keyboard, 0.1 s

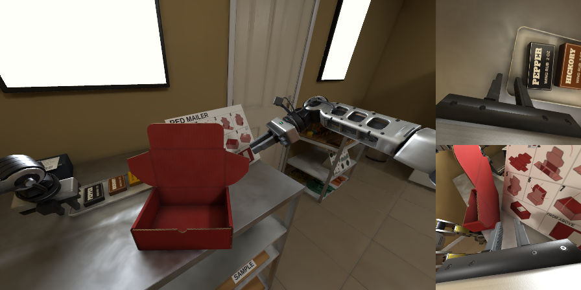R 120 211 426, -81 58 -4, -4 1 100, 25. L -471 378 328, -21 91 35, 85 0 53, 26. Base. Camera 1257, 0 43 90, 100 0 0

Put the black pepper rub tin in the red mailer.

L> r10 w1
